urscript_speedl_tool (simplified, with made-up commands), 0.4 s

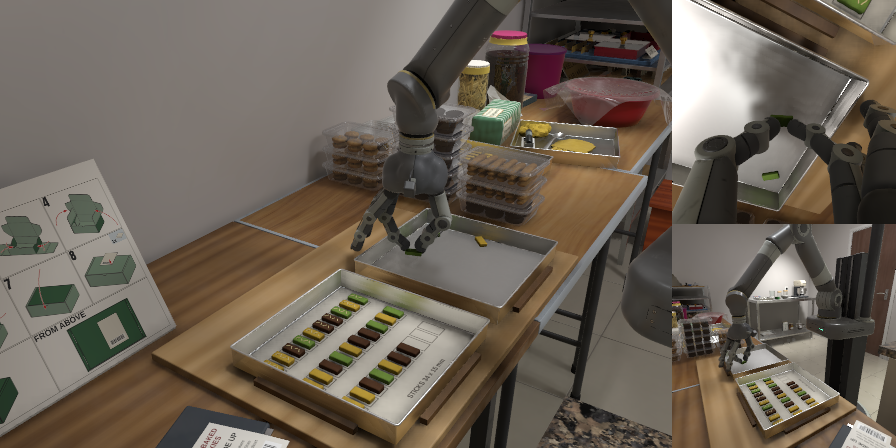R 137 535 1057, 1 100 0, -97 1 26, 8, tips 0 -17 175, 30 98 175, 0 14 177, -30 95 176. Camera 608, 0 43 90, 100 1 0

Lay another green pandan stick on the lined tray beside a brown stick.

speedl(in_tool([0.261, -0.051, -0.063, 0.02, 0.01, 0.40]), a=5)
rq_move(255)
set_thumb([0.000, 0.000, 0.000])
set_index([0.000, 0.000, 0.000])
set_middle([0.000, 0.000, 0.000])
set_ring([0.000, 0.000, 0.000])
